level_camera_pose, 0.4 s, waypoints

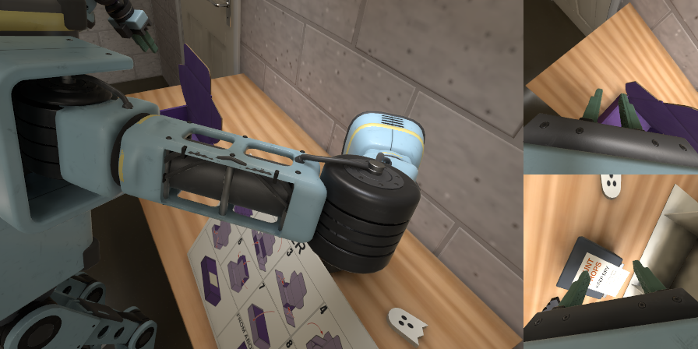R 219 542 452, -7 97 -24, -50 -25 -83, 77. L -327 425 1035, 33 88 34, 87 -15 -47, 30. Base. Camera 677, 4 67 74, 100 -6 0
R555636363493597476450475417077 L418606509533588534587485453030 B500500500

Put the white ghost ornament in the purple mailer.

R578649336505599485440491421077
